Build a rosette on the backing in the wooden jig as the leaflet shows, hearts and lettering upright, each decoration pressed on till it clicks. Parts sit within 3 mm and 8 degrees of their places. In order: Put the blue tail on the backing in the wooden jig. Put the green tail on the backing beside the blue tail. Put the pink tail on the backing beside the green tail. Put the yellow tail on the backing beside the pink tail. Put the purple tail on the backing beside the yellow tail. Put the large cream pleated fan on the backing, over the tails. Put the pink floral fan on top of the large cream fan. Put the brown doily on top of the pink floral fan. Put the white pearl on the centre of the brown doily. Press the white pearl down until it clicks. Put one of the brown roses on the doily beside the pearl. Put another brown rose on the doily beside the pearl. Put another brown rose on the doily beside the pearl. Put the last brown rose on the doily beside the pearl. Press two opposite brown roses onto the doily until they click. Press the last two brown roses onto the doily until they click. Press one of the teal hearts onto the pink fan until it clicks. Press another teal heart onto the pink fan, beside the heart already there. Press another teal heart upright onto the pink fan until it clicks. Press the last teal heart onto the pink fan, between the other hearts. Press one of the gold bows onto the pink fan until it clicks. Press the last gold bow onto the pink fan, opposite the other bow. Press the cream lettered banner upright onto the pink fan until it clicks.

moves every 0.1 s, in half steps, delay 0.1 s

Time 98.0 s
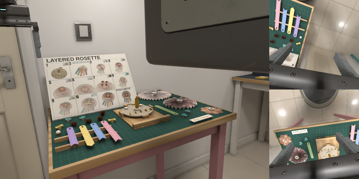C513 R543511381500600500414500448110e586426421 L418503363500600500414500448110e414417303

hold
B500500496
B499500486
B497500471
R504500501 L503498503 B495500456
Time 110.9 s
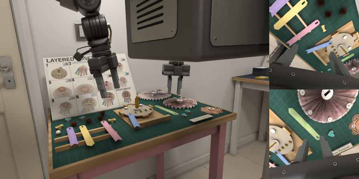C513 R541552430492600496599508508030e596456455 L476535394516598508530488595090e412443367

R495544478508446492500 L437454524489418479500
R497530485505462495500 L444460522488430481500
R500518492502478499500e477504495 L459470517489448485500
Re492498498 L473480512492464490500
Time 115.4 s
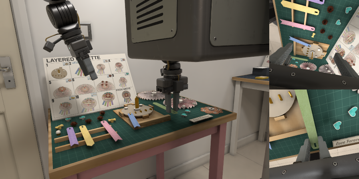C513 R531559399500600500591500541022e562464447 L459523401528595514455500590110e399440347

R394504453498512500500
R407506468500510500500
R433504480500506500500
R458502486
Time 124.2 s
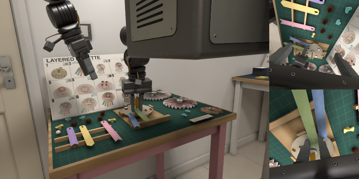C513 R499561413496599513404500471022e540456433 L459523401528595514456500590110e399440347

hold
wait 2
R500502500
R500506500500502500500
R500508500
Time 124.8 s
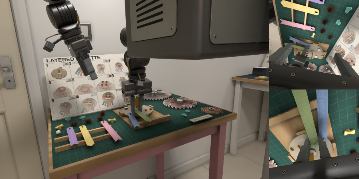C513 R499562413495599513406500467022e540456433 L459523401528595514456500590110e399440347

R500508500
R500508500
R500506500
R500504500
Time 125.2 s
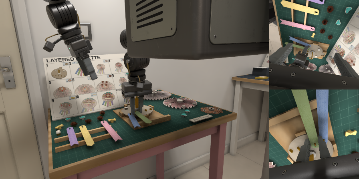C513 R499564413496599513406500467022e540457433 L459523401528595514455500590110e399440347

hold
hold
R500500500
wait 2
R500500500500500500503
hold
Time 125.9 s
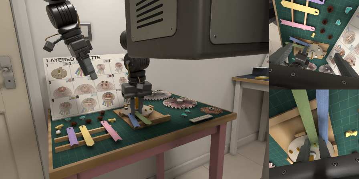C513 R498565413496599513405500467022e540458433 L459523401528595514455500590110e399440347

R502490500500504500500 L503504497500506502460
R505474503498512501500 L509514490503516507460
R514458510496536507500 L518530475506534512460
R525450516493566513500 L530548462508556516460
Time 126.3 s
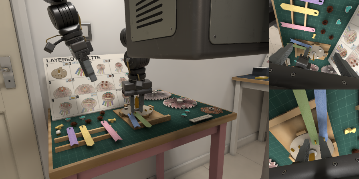C513 R499561414495599513404499473025e540456434 L459524399526596513462497593100e400440348

R534446522488590516540 L538562453510572521460
R535446525486602515540 L541570448509580525460e533524561
R537446525484606515540 L544574445507584524466e543528572
R538446523485606513540 L544572445505586522500
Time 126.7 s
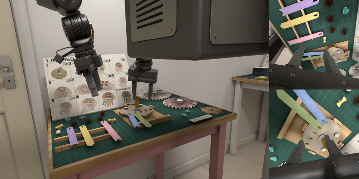C513 R505551418492599509407489535060e552452442 L467537390517598508513490599043e404445357

R537444525483604512540 L542572444503586521500
R536446523483604510528 L541570446502584519500
R538446523481604510500e571474523 L539566448498580516500
R538446523481606510500e570470518 L533556454497570514500
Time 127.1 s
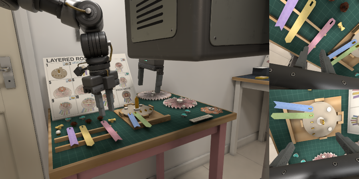C513 R513539423488599505457491590110e567448448 L475552379507600503568494573030e415454372

R535448525480604508500 L524542467497552512500
R535452525478604505500 L518528477498534508500
R535460525476604505500 L509516488499520504500
R537472525476606505500 L503506495
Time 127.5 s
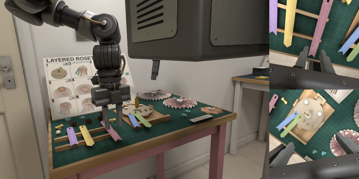C513 R521529428484599500529504596110e582443452 L480560372500600500589500546030e426464382

R538484523475606502500 L500502498
R538490523473606502500e565508505
R536494523473604502500e567510505
R537494525473604500500e567512503
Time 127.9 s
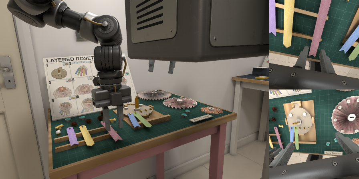C513 R528526433480598495585519549110e596444454 L480560372500600500590500544030e427465382

R537492525472604497500e562510500
R537494525468606497500
R535492525468604497500
R537494525468604495500
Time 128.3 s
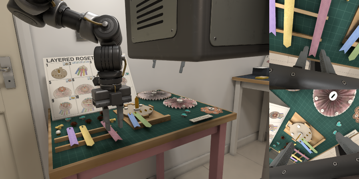C513 R536524438476597491594521474110e609446454 L480560372500600500590500544030e427465382

R536494523469596493500
R530494519471586493500
R523494516477566495500e536502494
R516496510484548496500e526496494
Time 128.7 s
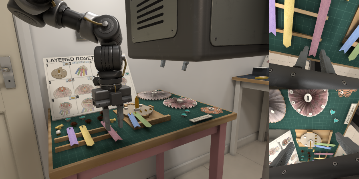C513 R543523442473595487559506419110e620450453 L480560372500600500590500544030e427465382

R509498506490526498500e513500497
R506500501496510499500e505500497
hold
hold
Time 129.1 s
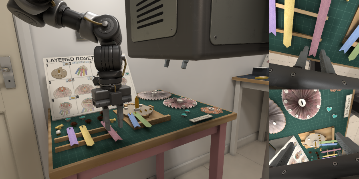C513 R544522443472595486545500410110e624449452 L480560372500600500590500544030e427464382

R498498500500500500500
R500500500
R500500500 L500502500
L500512500
L500524500
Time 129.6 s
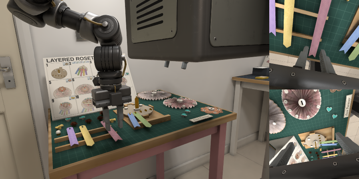C513 R544522443472595486545500410110e624449452 L480561372500600500590500544030e427465382

L500532500
L500532500
L500524498e502518499
L500514500
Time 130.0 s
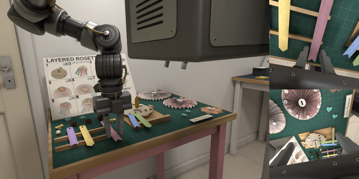C513 R544522443472595486545500410110e624449452 L480567372500600499590500544030e427470382

hold
hold
hold
L498500500500500500481
hold
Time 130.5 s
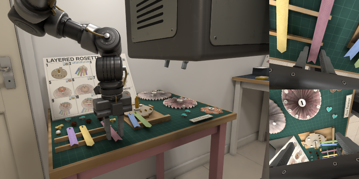C513 R544522443472595486545500410110e624449452 L480568372500600500590500544030e427471382

hold
hold
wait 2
L506480501
L517462508
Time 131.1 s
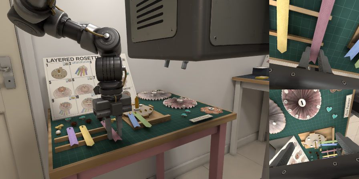C513 R544522443472595486545500410110e624449452 L480568372500600500590500544021e427471381

L549452526
L586456545
L614474558
L622494559e623494556
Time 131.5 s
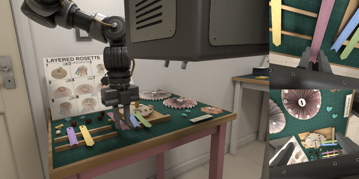C513 R544522443472595486545500411110e624449452 L489560377500600500590500544021e436464389

L610514555500498498500e610508540
L592522546e584518526
L564520534
L541514520
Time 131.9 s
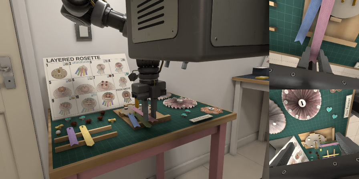C513 R545522444472595486545500410110e624449452 L512561388500600499589501545021e459465397

L518508510
hold
hold
L499500498
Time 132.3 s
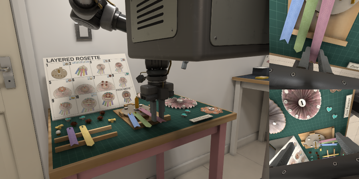C513 R544523443472595486545500411110e624449452 L517563391500600500589500545021e464467398

hold
hold
L500504500
L500508500500500502500
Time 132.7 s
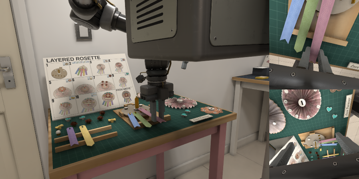C513 R544522443472595486545500410110e624449452 L517563390500600500589500545021e463467398

L500510500
L500510500
L500508500
L500508500
